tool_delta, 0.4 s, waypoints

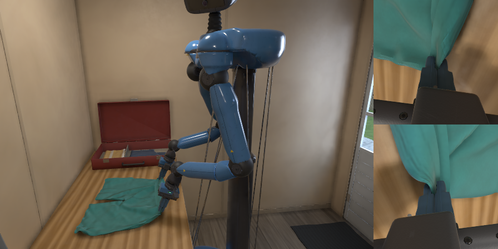R -174 726 1375, -40 92 -4, -91 -40 -11, 5. L -139 725 1055, -40 92 -5, 91 40 11, 5. Base. Camera 785, -1 27 96, 100 2 0

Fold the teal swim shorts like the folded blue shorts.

R499456508505500500495 L498546508494499500495 B500500500
